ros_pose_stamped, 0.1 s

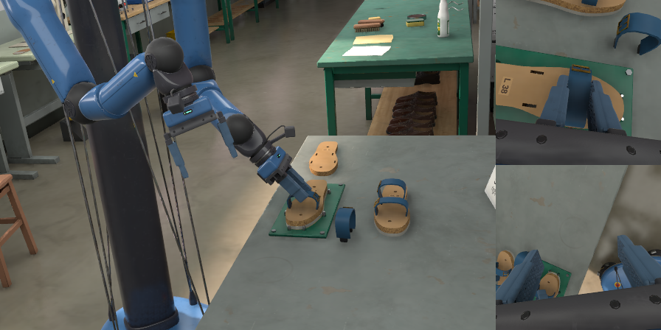R 593 21 274, 30 17 -94, -22 -94 -24, 94. L 449 306 72, 43 50 -75, 74 -67 -2, 27. Base. Camera 1748 -392 741, -85 37 -37, 43 90 -10
right_pose: {position: {x: 0.5935, y: 0.0208, z: 0.2739}, orientation: {x: -0.976, y: 0.130, z: -0.139, w: 0.104}}
right_gripper: {position: 0.0940}
left_pose: {position: {x: 0.4491, y: 0.3058, z: 0.0715}, orientation: {x: -0.856, y: -0.376, z: -0.321, w: 0.153}}
left_gripper: {position: 0.0270}
base: {forward: 0.0000, left: 0.0000, turn_left: 0.000}

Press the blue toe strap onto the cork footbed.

right_pose: {position: {x: 0.5934, y: 0.0210, z: 0.2739}, orientation: {x: -0.976, y: 0.130, z: -0.139, w: 0.104}}
left_pose: {position: {x: 0.4492, y: 0.3059, z: 0.0653}, orientation: {x: -0.856, y: -0.376, z: -0.321, w: 0.152}}
left_gripper: {position: 0.0106}
base: {forward: -0.0001, left: 0.0001, turn_left: 0.000}
